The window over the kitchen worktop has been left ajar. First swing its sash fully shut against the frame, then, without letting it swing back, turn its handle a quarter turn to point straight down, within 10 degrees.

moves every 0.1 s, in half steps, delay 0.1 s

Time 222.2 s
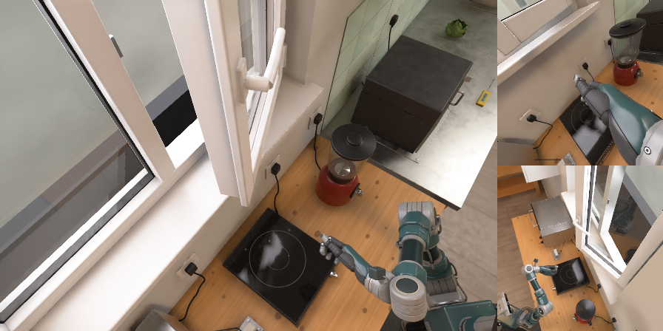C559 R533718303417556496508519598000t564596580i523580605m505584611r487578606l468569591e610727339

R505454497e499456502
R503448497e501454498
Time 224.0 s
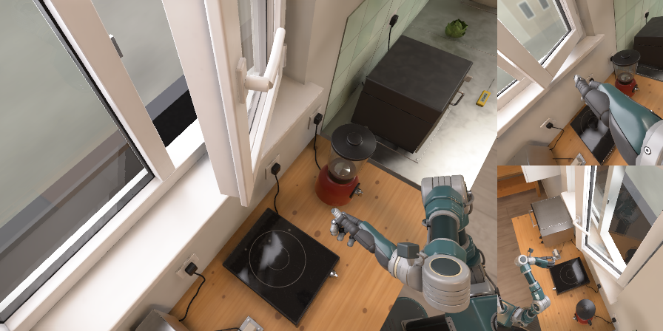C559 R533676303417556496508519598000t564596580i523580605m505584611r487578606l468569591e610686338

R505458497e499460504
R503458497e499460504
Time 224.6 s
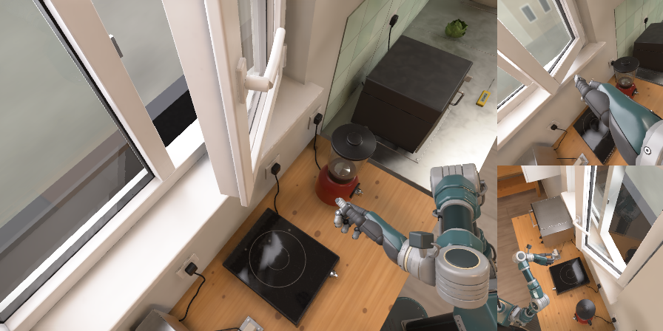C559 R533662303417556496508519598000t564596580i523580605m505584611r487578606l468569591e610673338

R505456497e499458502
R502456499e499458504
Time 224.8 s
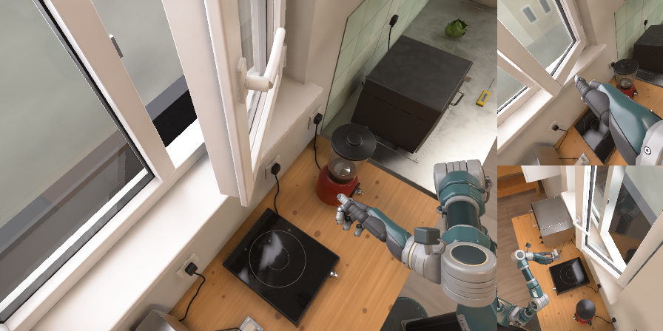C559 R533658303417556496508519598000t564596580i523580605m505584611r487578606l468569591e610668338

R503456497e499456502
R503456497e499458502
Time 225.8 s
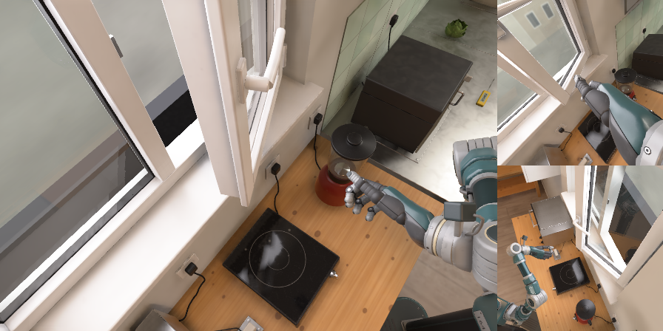C559 R533635303417556496508519598000t564596580i523580605m505584611r487578606l468569591e610646338

R505456497e499458504
R505458497e499458504
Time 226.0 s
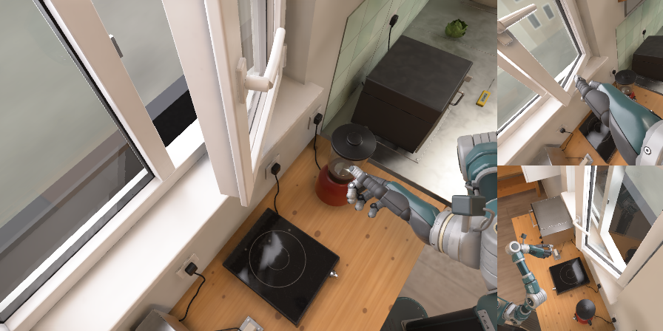C559 R533631303417556496508519598000t564596580i523580605m505584611r487578606l468569591e610641338

R503464497e498460506
R503472497e498468508
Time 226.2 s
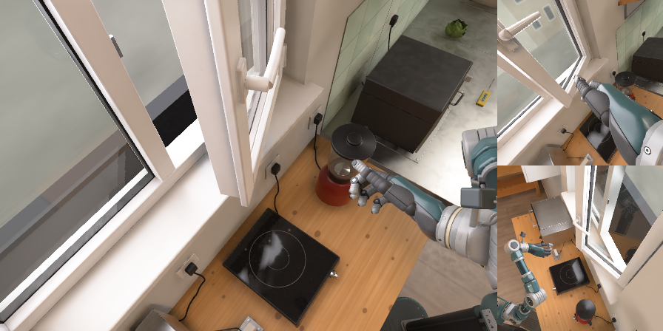C559 R533627303417556496508519598000t564596580i523580605m505584611r487578606l468569591e610636338

R502478499e498478506
R502484499e499488502
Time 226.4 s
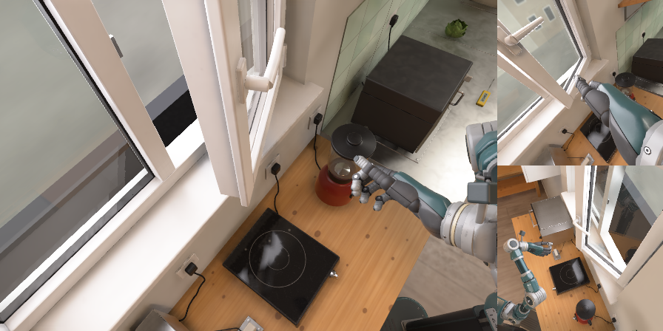C559 R533624303417556496508519598000t564596580i523580605m505584611r487578606l468569591e610633339

hold
R505496495
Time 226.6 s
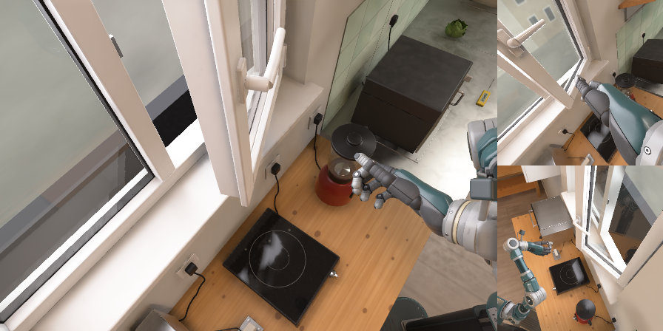C559 R533622303417556496508519598000t564596580i523580605m505584611r487578606l468569591e610631339

hold
hold
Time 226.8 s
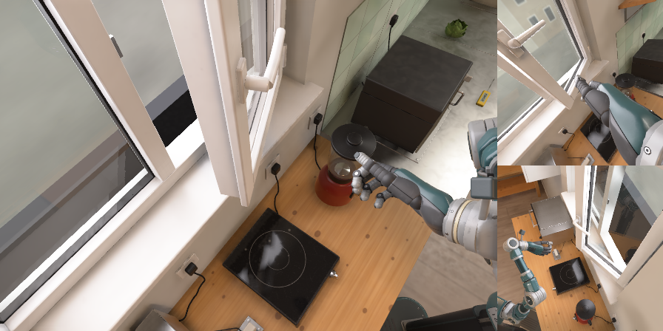C559 R533622303417556496508519598000t564596580i523580605m505584611r487578606l468569591e610631339

hold
hold
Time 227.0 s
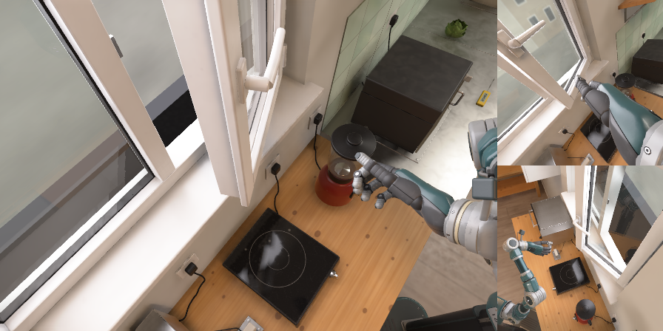C559 R533622303417556496508519598000t564596580i523580605m505584611r487578606l468569591e610631339

R503490497e499492504
R503476497e499478504
R503460497e499462502
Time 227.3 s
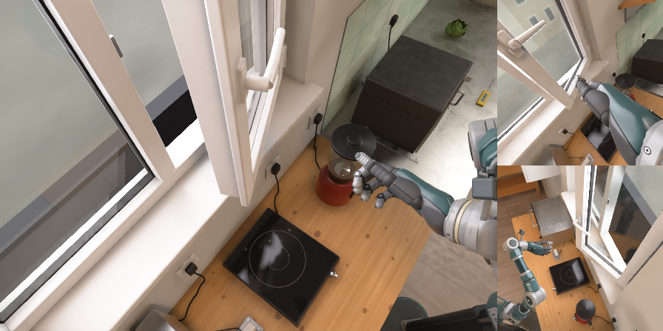C559 R533621303417556496508519598000t564596580i523580605m505584611r487578606l468569591e610630339

R505450497e500456500
R505448497e500456500
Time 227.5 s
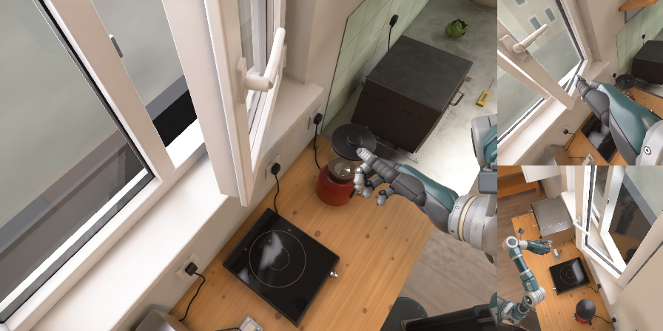C559 R533617303417556496508519598000t564596580i523580605m505584611r487578606l468569591e610627339

R505458497e499460504
R503474497e498472506
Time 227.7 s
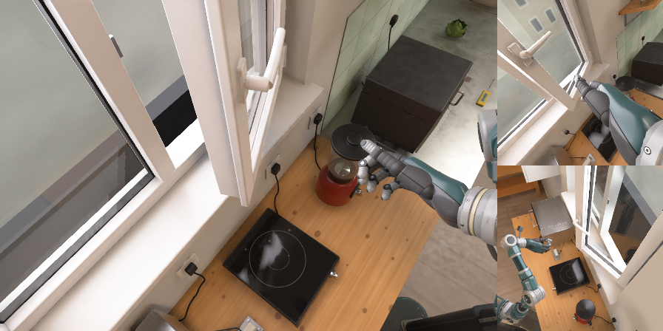C559 R533612303417556496508519598000t564596580i523580605m505584611r487578606l468569591e610622338

hold
hold
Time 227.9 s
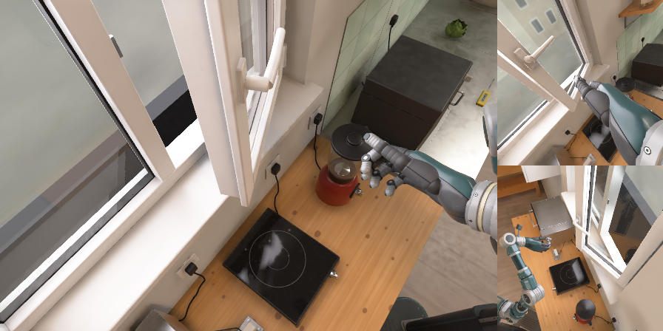C559 R533609303417556496508519598000t564596580i523580605m505584611r487578606l468569591e610618339

hold
hold
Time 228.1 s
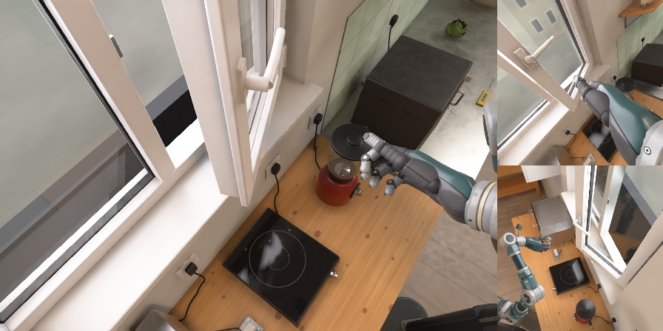C559 R533609303417556496508519598000t564596580i523580605m505584611r487578606l468569591e610618339

R505498497
R505496504504498501500
R505492512510496501500
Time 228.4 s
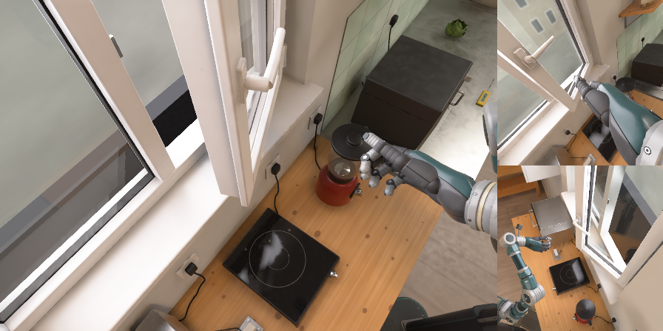C559 R533609303417556496508519598000t564596580i523580605m505584611r487578606l468569591e610618339

R504486524521490499500
R505480535529486500500
